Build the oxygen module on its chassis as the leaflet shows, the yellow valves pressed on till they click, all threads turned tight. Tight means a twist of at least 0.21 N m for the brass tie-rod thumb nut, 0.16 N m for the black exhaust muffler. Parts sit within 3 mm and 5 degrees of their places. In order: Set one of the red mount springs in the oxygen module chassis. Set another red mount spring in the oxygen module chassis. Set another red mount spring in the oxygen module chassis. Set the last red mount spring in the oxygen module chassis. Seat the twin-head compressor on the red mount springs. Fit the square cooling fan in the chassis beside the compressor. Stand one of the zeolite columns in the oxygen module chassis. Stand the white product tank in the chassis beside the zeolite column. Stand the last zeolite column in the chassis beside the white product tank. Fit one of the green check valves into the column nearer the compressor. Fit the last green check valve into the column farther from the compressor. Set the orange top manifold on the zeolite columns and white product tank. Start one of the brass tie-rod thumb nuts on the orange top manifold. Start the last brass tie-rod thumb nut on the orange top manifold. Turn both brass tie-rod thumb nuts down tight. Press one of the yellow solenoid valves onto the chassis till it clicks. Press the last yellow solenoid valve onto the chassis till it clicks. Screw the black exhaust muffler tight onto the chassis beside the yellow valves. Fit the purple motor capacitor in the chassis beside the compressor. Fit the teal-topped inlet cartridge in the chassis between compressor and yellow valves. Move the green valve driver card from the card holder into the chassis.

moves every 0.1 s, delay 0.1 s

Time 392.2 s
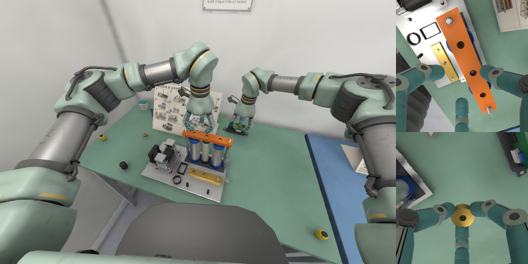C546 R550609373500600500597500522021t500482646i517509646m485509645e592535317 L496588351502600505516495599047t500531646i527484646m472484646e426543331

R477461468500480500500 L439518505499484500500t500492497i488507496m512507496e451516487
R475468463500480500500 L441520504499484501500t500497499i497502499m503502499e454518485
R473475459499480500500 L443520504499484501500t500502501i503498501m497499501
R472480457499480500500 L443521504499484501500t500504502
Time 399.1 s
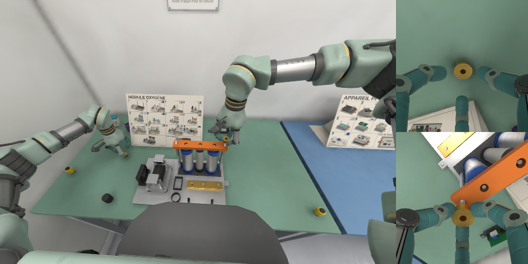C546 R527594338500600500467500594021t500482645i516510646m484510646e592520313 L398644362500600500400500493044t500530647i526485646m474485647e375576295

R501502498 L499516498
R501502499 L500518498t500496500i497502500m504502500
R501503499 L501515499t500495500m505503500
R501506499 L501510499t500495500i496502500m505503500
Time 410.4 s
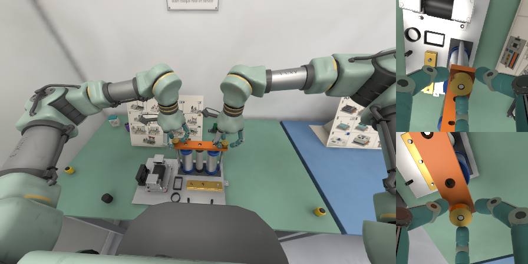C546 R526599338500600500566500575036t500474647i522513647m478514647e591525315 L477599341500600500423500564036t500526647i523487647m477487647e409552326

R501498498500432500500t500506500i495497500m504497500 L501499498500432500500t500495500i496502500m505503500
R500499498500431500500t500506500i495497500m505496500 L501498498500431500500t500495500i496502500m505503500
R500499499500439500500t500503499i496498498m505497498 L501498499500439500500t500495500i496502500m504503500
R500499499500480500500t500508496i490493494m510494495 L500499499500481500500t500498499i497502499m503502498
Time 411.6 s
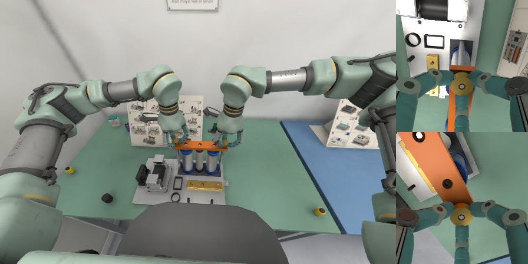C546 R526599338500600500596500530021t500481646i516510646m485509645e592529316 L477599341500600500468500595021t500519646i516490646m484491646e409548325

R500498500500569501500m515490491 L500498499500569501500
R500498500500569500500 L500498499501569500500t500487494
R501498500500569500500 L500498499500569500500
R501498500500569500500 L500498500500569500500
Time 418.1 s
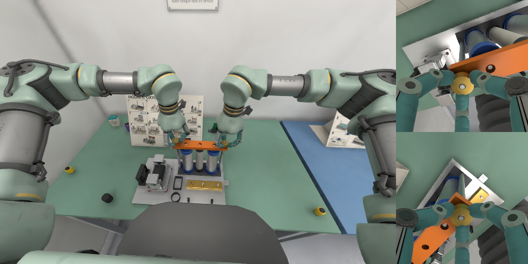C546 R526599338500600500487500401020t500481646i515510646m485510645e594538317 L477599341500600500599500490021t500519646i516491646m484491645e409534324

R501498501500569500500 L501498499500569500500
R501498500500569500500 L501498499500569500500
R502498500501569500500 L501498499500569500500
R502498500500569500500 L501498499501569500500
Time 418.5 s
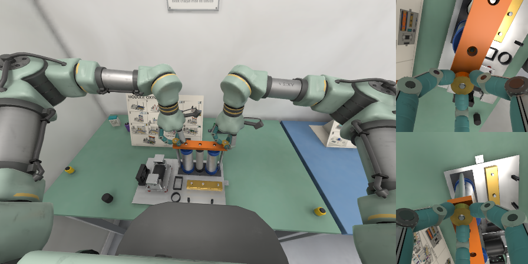C546 R526599338499600500415499448020t500481646i515510646m485510645e594544318 L477599341500600500555500416021t500519646i516491646m484491645e410530323

R502498500500569500500t500513494i483486488m514489491 L501498499501569500500
R502498500500556500500 L501498499500556501500
R502498499500533499500 L501498499500532501500i485514490m514508492
Rm512489492 Lt500487494i488512492m511507494
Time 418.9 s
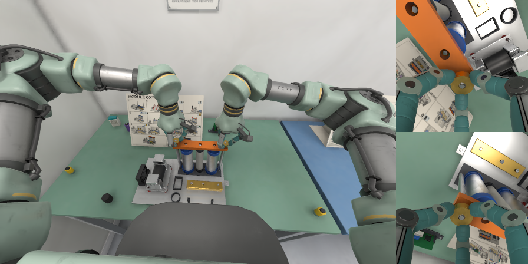C546 R526599338499600500403499524020t500481646i516509646m486510645e593549318 L477599341500600500479500402021t500519646i517491646m485491645e411527322

Lt500490496i490511494m508505496
Lt500489495
hold
Lm507506496
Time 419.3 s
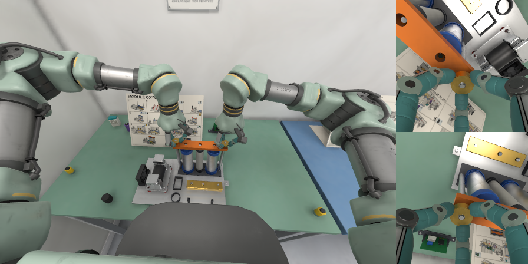C546 R526599338500600500404500529020t500481646i516509646m486510645e593549318 L477599341500600500475500403022t500519646i517492646m484491645e411527322

L501498498
L502498498
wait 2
R502498499501475500500t500507497i490493495m506494496 L501498498500476500500t500494498i495505497m504503498
R502498499501450500500t500501500i500500501m501500500e501491499 L501498498500451500500t500499500i500500501m501500500
R502498499500433500500t500499500i502500500m499501500 L501498498500434500500t500502500i501499500m499500500
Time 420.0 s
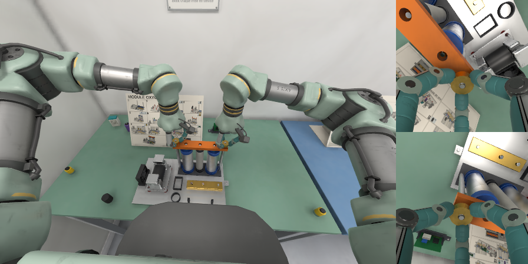C546 R526599338500600500400500502022t500480646i516510647m485510645e593547318 L477599341500600500502500400023t500520646i518491647m484490646e411528322

R501498499500430500500t500497500i502500500m498502500 L502498499500432500500t500503500i502499500m498499500
R501499499500430500500t500496499i503500499m497502499 L501498499500431500500t500504499i503498499m497499499
R501499499500431500500t500495500i505501499m495502500 L501498499500431499500t500505500i505497500m495498500
R500499498500431500500i506502499m495502501 L500499498500431499500i504497500m495498500
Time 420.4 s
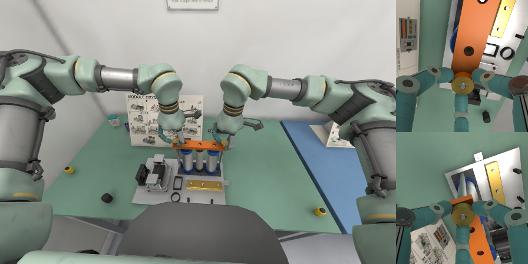C546 R526599338500600500436500423030t500476646i520512646m481512645e593541317 L477598341500600500579500438031t500524646i521490646m481488646e409531323

R500498498500431500500i504502500 L500499498500431500500i502497500m496499501
R499498498501431500500m497501501 L500499498500431500500
R500498498501432500500t500499501 L500499499500431500500
R500499499501432500500 L500499499500431500500
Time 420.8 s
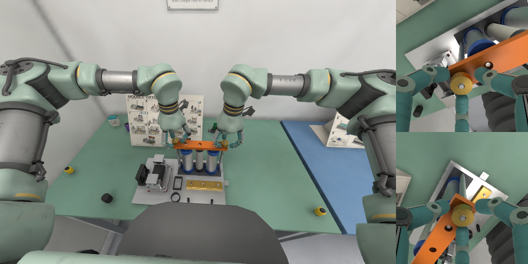C546 R526599338500600500519500402037t500474646i524513646m477513646e593535317 L477599341500600500597500522037t500526646i523487646m477487647e409535324

R500499499500431499500 L500499499500431500500e501518504
R500499499500431499500 L500499499500431500500
R500498499500431500500 L500499498500432500500
R500499498500431500500 L500499498500432500500
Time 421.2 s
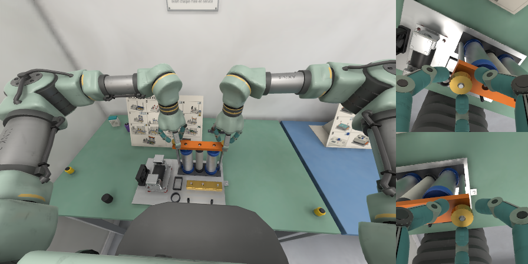C546 R526599338500600500588500453038t500473647i524513646m477513646e592531316 L477599341500600500544500590037t500526646i523487646m477487647e409542325

R501498498500431500500 L500499498500431500500
R501498498500431500500 L501498499500431500500
R500499499500432500500 L501499499500431500500
R500499499500432500500 L501499499500432500500
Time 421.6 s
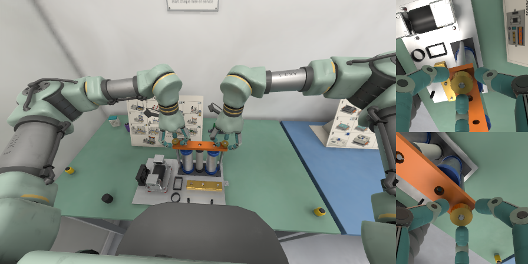C546 R526599338500600500592500539038t500473647i524514646m477513646e591527315 L477599341500600500458500591037t500526646i523487646m477487647e409548325

R500499499500431500500t500505499i497498500m503498500 L500499499500432500500t500496500i497502500m504502500
R500498499500431500500t500506499i492495500m504498500 L500498499500431500500i496502500
R500498499500431500500t500505500i496498500m504498500 L500498498500431500500t500495500i496502500m504502500
R500499498500431500500t500504500i496498500m504498500 L500498498500431500500t500495500i496502500m504502500
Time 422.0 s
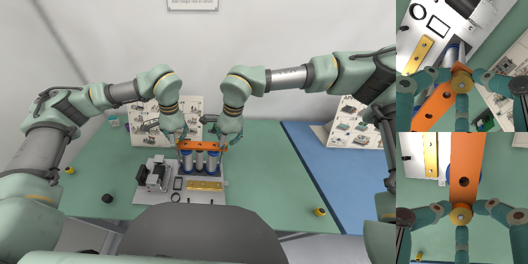C546 R526599338500600500527500596028t500478646i519510646m480512646e591524315 L477599341500600500403500524029t500522646i520488647m480489647e410554326

R500499499500439500500t500499500i497498500m504498500 L500499499500440500500t500495500i496502500m504502500
R501499499500481500500t500501500i499500500m501500500 L500499499500481500500t500499500i499501500m501501500e504510501
R500499499500527500500t500505498i495497497m505497497 L501499499500527500500t500495497i493504496m507505496
R501499498500558500500t500511496i488493494m511493494 L501499498501558500500t500489494i486508492m514509492
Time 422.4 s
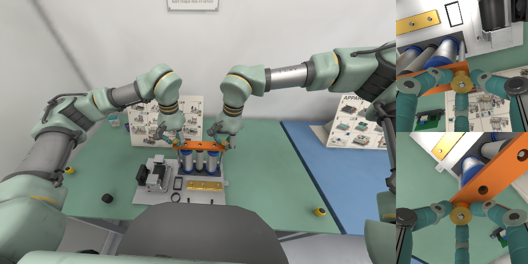C546 R526599338500600500495500600024t500479647i517510646m483510646e590523314 L477599341500600500400500492024t500520646i517490646m483491646e411557326

R500498498500567500500t500509496i491495495m508494495 L500499499501567500500t500490496i489507494m512506494
R500498499500569500500t500510496i490494495m509493495 L500498499501569500500t500490496i489508495m512506494
R500498499501569500500t500511495i488493494m511492494 L500498499500569500500t500489495i488509493m514507493
R500498499501569500500t500512495i487492493m513491493 L500498499500569500500t500488494i486511492m515509492
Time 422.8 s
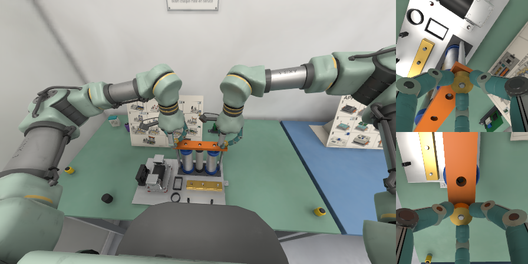C546 R526599338500600500573500568021t500480646i515509645m484510645e591526315 L477599341500600500430500572021t500519646i516490646m484491646e409550326

R500498499501569500500t500514494i486491492m515490492 L500498499500569500500t500487494i485511491m516509491
R500498499500569501500t500514493i485490491m516490491 L500498499501569500500
R500498499500569501500 L500498499501569500500
R500498500500569500500 L500498499501568500500
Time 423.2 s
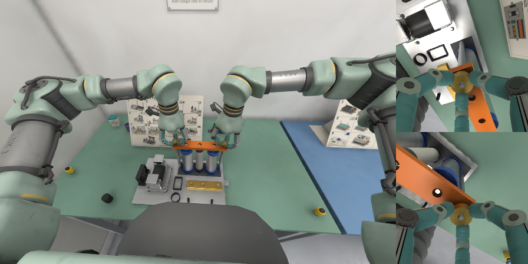C546 R526599338500600500599500486021t500481646i515510645m485510645e592529316 L477599341500600500512499599021t500518646i516490645m484491646e409543325

R500498500500569500500 L500498499500568501500
R500498500500569500500 L500498500500569501500
R500498500501569500500 L501498500500569500500
R500498500500569500500 L501498499500569500500i486512491
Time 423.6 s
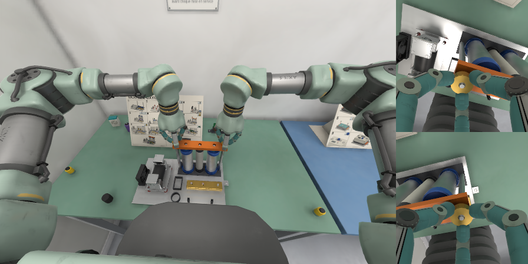C546 R526599338500600500551500414021t500481646i515510645m485511645e593534317 L477599341500600500584500554021t500518646i515490645m484491646e409537324

R500498500500569500500 L501498499500569500500
R500498500500569500500e501517503 L501498499500569500500
R500498500501569500500 L501498499500569500500
R500498500501569500500t500513494i485489491m515488491 L501498499501569500500
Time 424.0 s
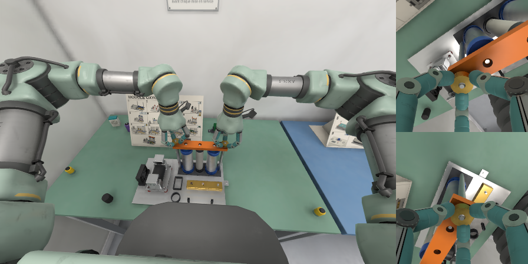C546 R526599338500600500465500406021t500481646i515510645m485511645e593539317 L477599341500600500595500468021t500518646i515490645m484491646e410532324

R501498500500569500500 L501498499501569500500
R501498500500569500500 L501498499500569500500i487513492
R501498500500569500500 L501498499500569500500
R501498500500569500500 L501498499500569500500
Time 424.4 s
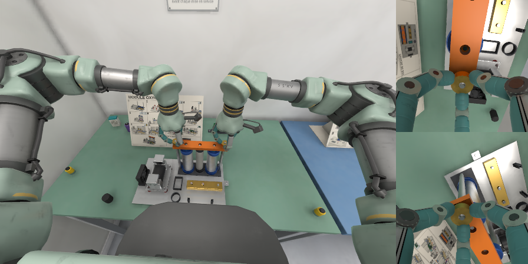C546 R526599338500600500405500468021t500481646i515510646m485511645e593545318 L477599341500600500535500406021t500519646i516490646m484491646e410528323

R501498500500565500500 L501499499500565500500
R501498499500544500500 L501498499500544501500
R501498499501521500500 L501498498500521501500
Rm513488491 Lt500491496i492509495m510506495
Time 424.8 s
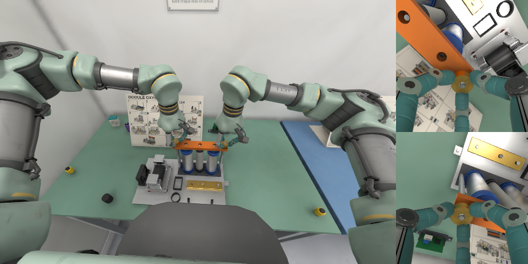C546 R526599338500600500404500528021t500481646i516509646m486511645e593549318 L477599341500600500475500403021t500519646i516491646m484491646e411526322

hold
hold
R501498499500475500500t500507497i492495496m507494496 L501498498500475500500t500495498i496505498m505503498
R501498499500450500500t500501500i499500500m501500500 L501498498500450499500t500499500i499500500m501500500e499513503
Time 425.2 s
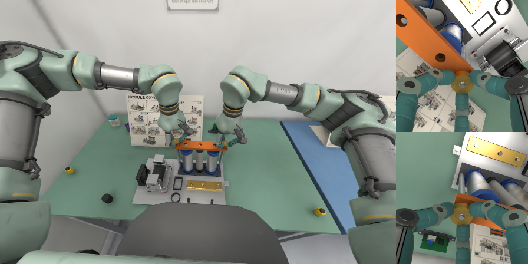C546 R526599338500600500402500521021t500481646i515510646m485510645e593549318 L477599341500600500482500402022t500519646i517491646m484490646e411526322

R501498499500434500500t500499500i502500500m499501500 L501499498500434499500t500501500i501499500m499500500
R501498499500431500500t500497500i502501500m498502500 L501499499500431500500t500503500i502499500m498500500
R501499499500430500500t500496500i503500500m497502500 L501499499500431500500t500504499i503498499m497499499
R501499499501431500500t500495500i505501500m495503500 L501499499500431500500t500505500i504497500m496498500
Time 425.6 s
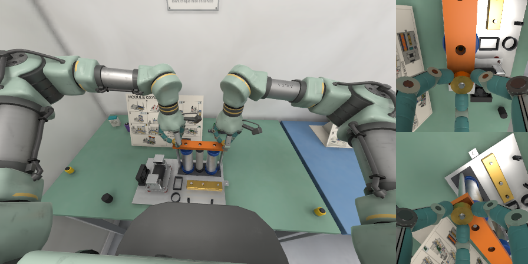C546 R526599338500600500420500439028t500477646i519512646m483512646e593542318 L477599341500600500563500422028t500522646i519490646m481489646e410531323

R501499499501431500500i505501500m495502501 L500499498500431500500t500504500i504497500m496498500
R500498498500431500500m496501501 L500499499500431500500i503498501
R500498498500431499500t500499500i502501500 L500498499500431500500m498499500
R499498498500431500500m498500500 L500499499500431500500
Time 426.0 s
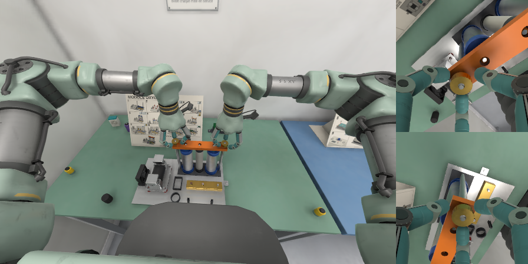C546 R526599338500600500497500400036t500474646i523513646m478513647e593536317 L477599341500600500600500500036t500526646i523487646m478487646e409535324

R500499499500431500500 L500498498500431500500i501500500
R500499499500431500500 L500499498500432500500
R500499499501431500500 L500499499500432500500
R500498498501431500500 L500499499500431500500
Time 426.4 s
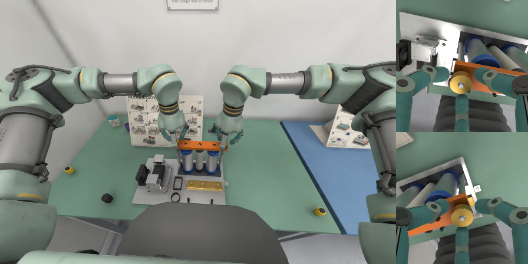C546 R526599338500600500576500435038t500473646i523513646m477513646e592532316 L477599341500600500563500578037t500526646i523487647m477487646e409539324

R500498498500432500500 L500499499500431500500
R500498499500432500500 L500498498500431500500
R500499499500432500500 L500499498500431500500e503519503
R501499499500431500500 L500499499500431500500
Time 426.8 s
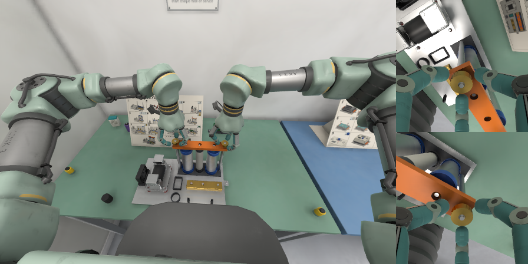C546 R526599338500600500598500518038t500473646i523513646m477514646e592528315 L477599341500600500479500598037t500526646i523487647m477487646e409545325

R500499499500431500500 L500499499500431500500
R500499499500431500500t500504500i497498500m503498500 L500499499500432500500t500497500i496502500m503502500
R500498499500431500500t500505500i492495500m508495500 L501499498500432500500t500496500m504502500
R501498498500431500500t500505500i496498500m504498500 L501499498500432500500t500496500i496502500
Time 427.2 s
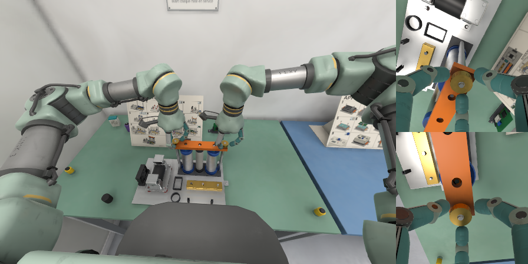C546 R526599338500600500548500588031t500477646i521512647m480512647e591524315 L477599341500600500411500545032t500524646i521488647m479488646e410552326

R500498498500431500500t500505500i496498500m504498500 L501498498500431500500t500496500i496502500m504502500
R500499498501439500500t500501500i499500500m501499500 L500498499500439500500t500496500i496502500m504502500
R500499499500481500500t500504498i495497498m505497498 L500499499500480500500t500496500i496502500m504502500
R500499499500527500500t500508496i488493494m512493494 L500499499500527500500t500498499i496502498m503502498
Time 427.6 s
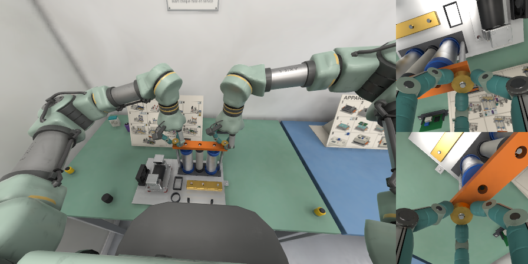C546 R526599338500600500481500598024t500479646i517510646m482510647e590522314 L477599341500600500403500478024t500520647i517490647m483489647e411557326

R500499499500558500500t500512494i484491491m516491491e500505502 L500499499500559500500t500493497i490506495m509506495e498488499
R500499499500567500500i485492492 L500499499501568500500t500490495i488508493m512507493
R500498499500569500500t500512495i485492492m515491492e502511503 L500499499501569500500i488509493
R500498499500569500500t500513494i484491491m516490491 L500498499501569500500t500489495i487510492m513507493
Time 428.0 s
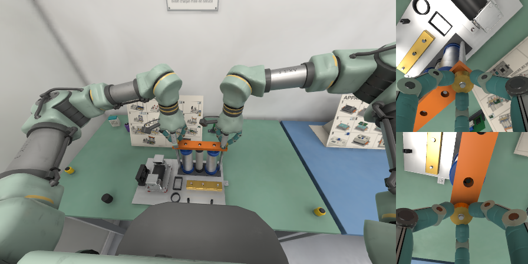C546 R526599338500600500557500582021t500480646i515509645m484510646e591525315 L477599341500600501416500554021t500519646i515490646m484491645e409552326

R500498499501569500500 L500498499500569500500t500488494i486511491m514508492
R500498499501569500500m516489490 L500498500500569500500t500487494i485512491m515509492
R499498499500569500500 L500498500500568500500
R499498499500569501500 L500498500501568500500
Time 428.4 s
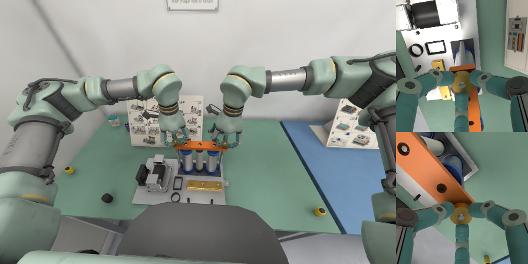C546 R526599338500600500600500508021t500481646i515509645m484510646e592529316 L477599341500600500490500599021t500519646i515490646m485491645e409545325

R499498500500569501500 L501498500501569500500
R500498500501569500500 L501498499501569500500
R499498500500569500500 L501498500500569500500
R499498500500569500500 L501498500500569500500
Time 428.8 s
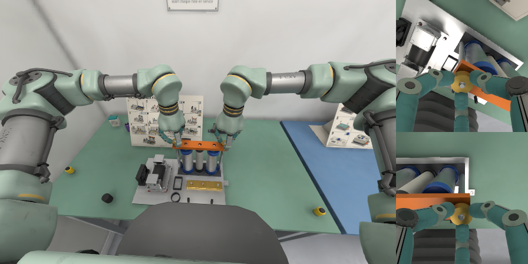C546 R526599338500600500569500427021t500481645i515510645m484510646e593533317 L477599341500600500570500571021t500519646i515490646m485490645e409539325

R500498500500569500500 L501498500500569500500
R500498500501569500500 L501498499501569500500i485513490
R500498500501569500500 L501498499501569500500
R500498500501569500500i485489491m516488490 L501498499500569500500
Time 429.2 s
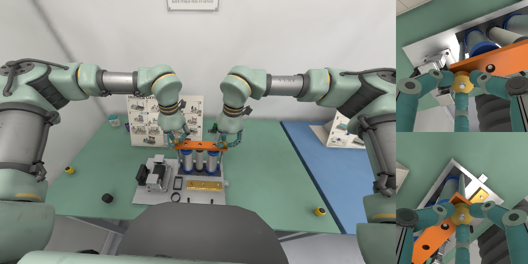C546 R526599338500600500487500401021t500481645i515510645m484510646e593537317 L477599341500600501599500490021t500519646i515490646m484490645e409533324

R500498500500569500500 L501498499500569500500
R500498500500569500500 L502498499500569500500i486514490
R501498500500569500500 L502498499501569500500
R501498500501569500500 L501498498500569500500
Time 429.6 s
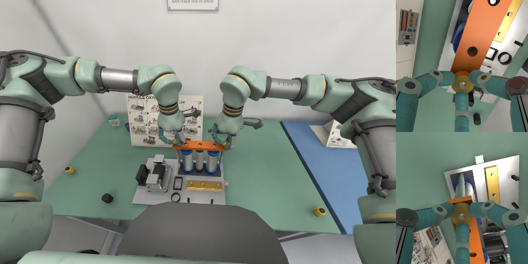C546 R526599338500600500415500448021t500481646i516509646m485510645e593543318 L477599341500600500555500416021t500519646i515490645m484491645e410529323

R501498500501569500500 L501498498500569500500
R501498500501565500500 L501498498500565501500
R501498500500544500500 L501498498501544500500
R501498499500521500500i483490490m514487490 L501498498500521500500
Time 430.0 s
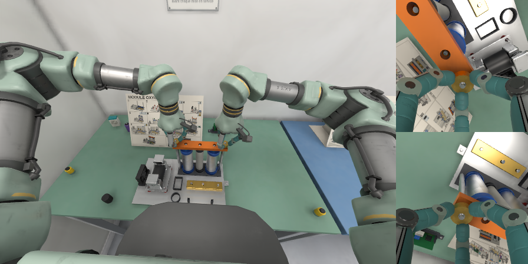C546 R526599338500600500403500524021t500481646i516509646m485510645e593548318 L477599341500600501479501402021t500519646i515491646m485491645e411526322

Lt500491496i492510494m509506495
Lt500490495i490512493m511507494
Lt500491496i492511494m509506495
R501498499501496500500t500509496i487493494m511491494 L501498498500496500500t500493497i494507496m507505497
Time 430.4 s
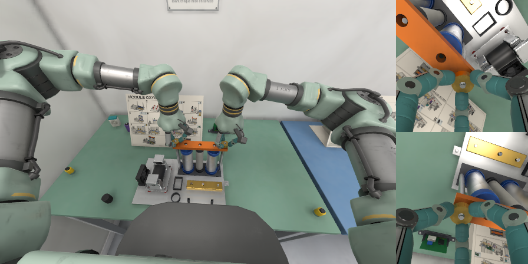C546 R526599338500600500404500529021t500481646i516509646m485509645e593548318 L477599341500600500474500403021t500520646i516491646m484491645e411526322

R501498499501475500500t500503499i496497498m504497498 L501498498500475500500t500498499i498502499m502502499
R501498499500451500500t500499500i501500500m499500500 L501498498500452500500t500501500i500499500m499500500
R501498499500436500500t500498500i502501500m498501500 L501498498500437500500t500502500i501499500m498499500
R501499499500431500500t500497500i503501500m498502500 L501499498500432500500t500503500i503498500m497499500e498513503
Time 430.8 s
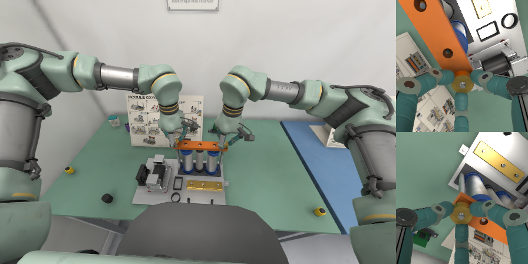C546 R526599338500600500402500480025t500478646i517511646m483509646e593545318 L477599341500600500523500403025t500521646i517490646m483488646e411527322

R501499499500431500500t500496500i503500500m497503500 L501499499500431500500t500504500i504498500m497500500
R501499499500431500500i503500500m497502500 L500499499500431500500t500504500i505497500m496499500
R500498499500431500500i503501500m497502500 L500498499500432500500m496498500
R500498498500431500500i502501500m497501500 L500499498500432500500
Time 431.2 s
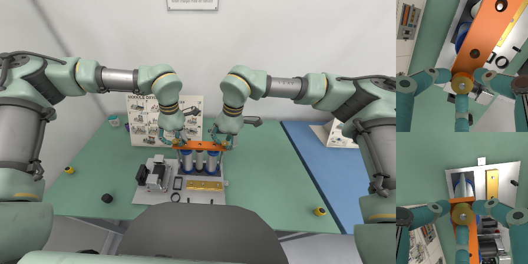C546 R526599338500600500454500411032t500475646i521512646m480512646e593539317 L477599341500600500590500456034t500526646i522487646m479487646e409532323

R500499498500431500500t500499500i502501500 L500499498500432500500i502499501
R500499498501431500500i501501500m498501500 L500499499500431500500t500501501
R500499498501431500500m498501501 L500499499500431500500
R500498499500432500500 L500499499500431500500
